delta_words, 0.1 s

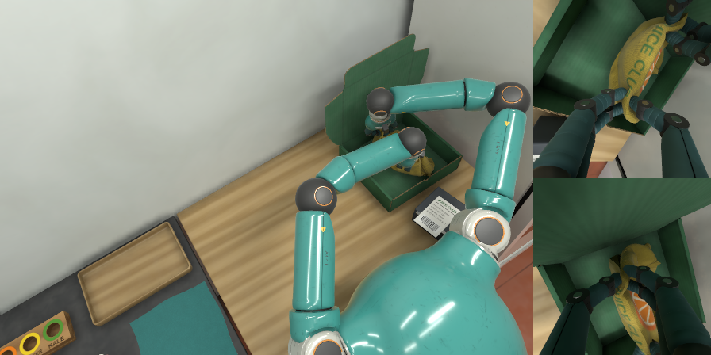R 211 1064 840, 13 94 32, 95 -21 23, 0, tips 0 -7 146, 12 10 147, -12 11 146. L 273 1065 727, 15 90 41, 40 -43 81, 0, tips 0 16 144, 12 -1 147, -12 -1 145. Base. Camera 1189, -12 83 54, 99 15 0

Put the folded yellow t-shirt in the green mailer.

R left 8 down 9 near 6 tipnear 1 tipleft 2 close 1t500529481i500475487m500478490 L left 6 down 9 near 6 tipnear 1 tipleft 3 close 1t500473486i500523486m500519489 B500500500
